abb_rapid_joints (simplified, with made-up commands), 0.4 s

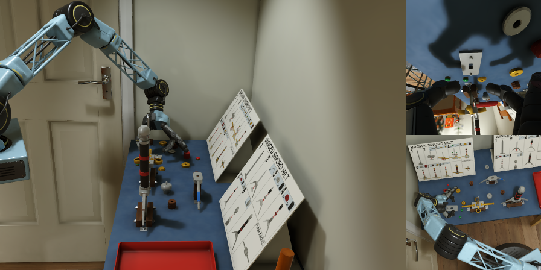R joints -42 58 -25 85 -6 67 58, 685 176 48, -22 -57 -79, 86 -49 11, 51, tips 0 -38 160, 30 123 159, 0 36 162, -30 125 157. Torso joints 447. Camera 113 -1361 791, 42 82 -37, 90 -44 4
MoveAbsJ [-41.7,58.2,-24.7,85.1,-5.6,66.8,58.5], v10, fine, tool0;
g_MoveTo 51.1;
Set_thumb [0.0,-38.3,160.0];
Set_index [30.3,122.5,159.0];
Set_middle [0.0,36.0,162.5];
Set_ring [-30.3,124.6,156.9];
Set_torso [447.3];

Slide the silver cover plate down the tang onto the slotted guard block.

MoveAbsJ [-41.6,59.9,-24.3,84.9,-5.5,65.3,58.7], v60, fine, tool0;
Set_thumb [0.0,-38.4,160.0];
Set_index [30.3,125.7,155.9];
Set_middle [0.0,36.5,162.2];
Set_ring [-30.3,124.7,157.4];
